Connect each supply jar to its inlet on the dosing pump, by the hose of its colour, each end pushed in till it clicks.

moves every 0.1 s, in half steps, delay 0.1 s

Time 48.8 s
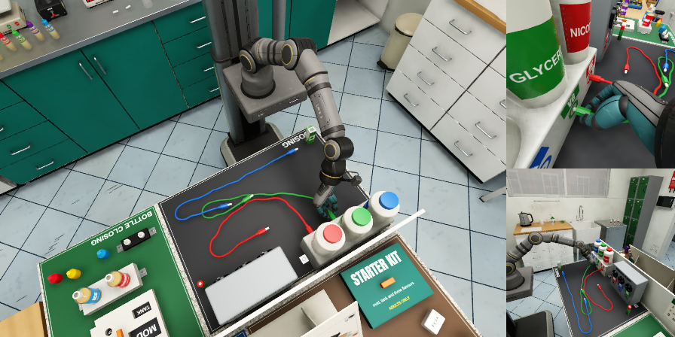C563 R548708317545579459413528459004t512528604i513553606m505538553e527646421

R489506517495516498500t500498500i500501500
R488504520495516498500t500498500i500502500
R491502514495512498500t500496500i499504499m500499504
Ri500503499
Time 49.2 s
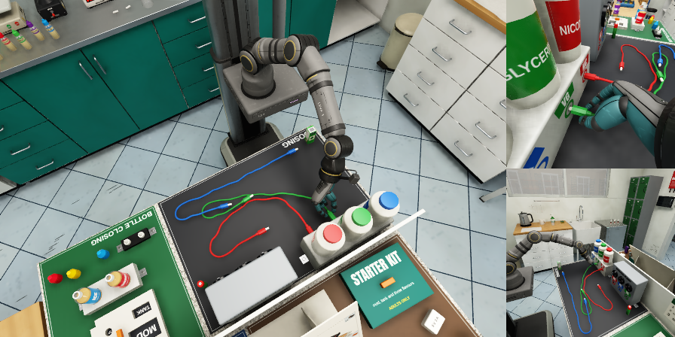C563 R547709319543577453411528465008t512526604i513555606m505538553e529644424

R497500503i500501499m500498504
Rt501499500m500500505
hold
Rm500501504
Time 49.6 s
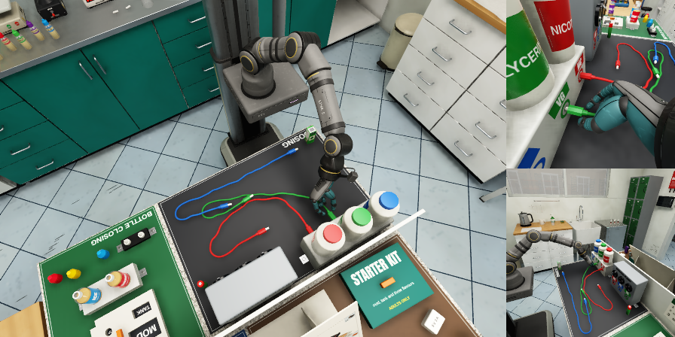C563 R547709320542576451410528466010t512523604i513557605m505536559e529644425

Rt500502500i500498500m500501503
R496502500t500504500i500496500m500500502
R494504500502500499500t500504500i500496500
Rt500504500i500495500
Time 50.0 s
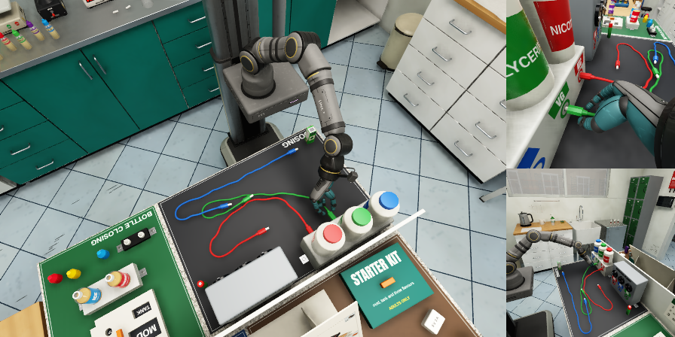C563 R546709320542577451410528466007t513525604i513554605m506537562e529644425

R496502500t500504500i501495500
Rt500504500i501495500
Rt500504500i501495500
R503496497t500505500i500495500
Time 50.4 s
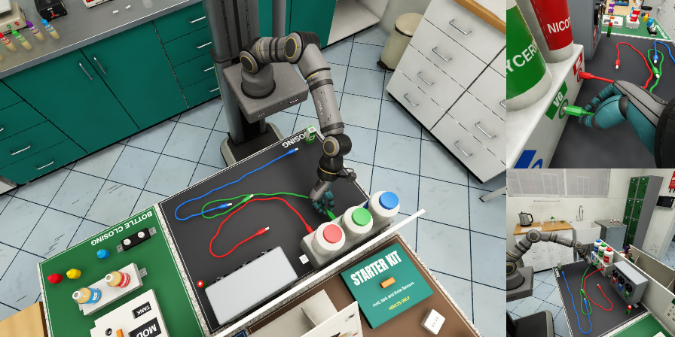C563 R546710320542577452410528466001t513529605i514549605m506536562e529644425

R507494495t500499500i500495500
R512494491t501505498i501495498
R515496490t503514495i503486494m500500498
R517498487500500500500t504522491i504478489m500500497
